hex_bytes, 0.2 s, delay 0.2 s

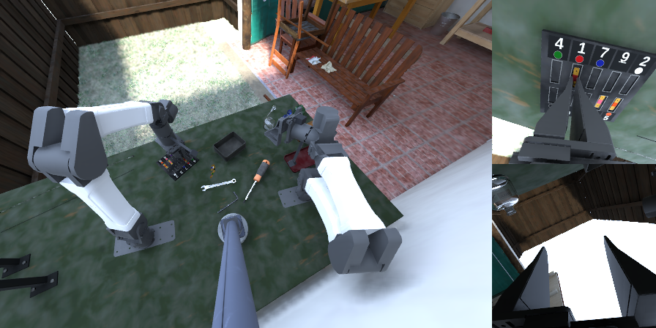R 105 492 428, -71 22 67, -71 -20 -68, 75. L -271 610 378, -6 100 5, -65 0 -76, 5. Camera 1478, 0 87 50, 100 0 0

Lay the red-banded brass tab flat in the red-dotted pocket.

800800800800800800000800800800800800800BB0
